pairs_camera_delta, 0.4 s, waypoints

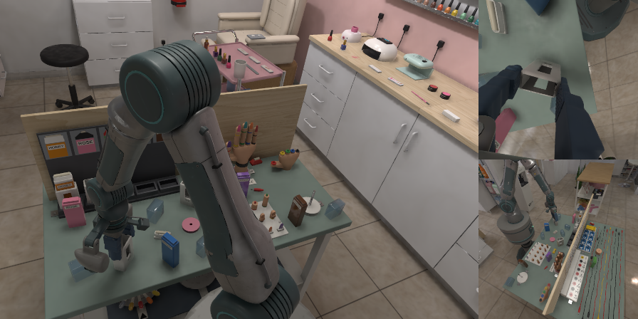R -329 252 895, -18 75 63, -21 60 -77, 60. Base. Camera 878, 12 -77 -63

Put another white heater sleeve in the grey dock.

position x=+4 y=-32 z=-12 rotation rx=-0.2 ry=+1.1 rz=+1.4 grip=-6 | base forward=+0 left=+0 turn_left=+0.0
